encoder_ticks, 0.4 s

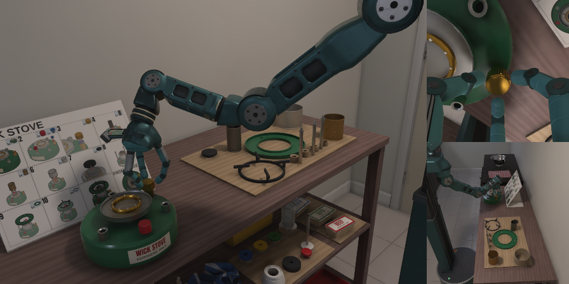R joints -36 44 67 37 -93 119, 478 376 119, 0 0 -100, 27 -96 0, 38, tips 0 -27 152, 24 14 152, -24 14 152. Torso joints 742. Base. Camera -282 750 557, 72 -57 -39, -64 -77 -6
1634,2544,2805,2469,993,3397,38,0,-27,152,24,14,152,-24,14,152,742,0,0,2048

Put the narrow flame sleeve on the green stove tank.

1634,2556,2831,2471,962,3421,39,0,-28,152,24,14,152,-24,14,152,742,0,0,2048
